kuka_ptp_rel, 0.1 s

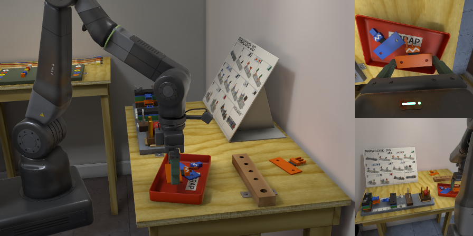R joints 36 25 97 0 58 -18, 356 -298 873, 0 0 -100, -32 -95 0, 99. Torso joints 338. Base. Camera -15 -1214 1395, 36 86 -36, 92 -40 -2

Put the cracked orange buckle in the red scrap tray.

PTP_REL {A1 0.02, A2 0.05, A3 0.26, A4 0.00, A5 -0.31, A6 -0.02}
GRIP(93.0)
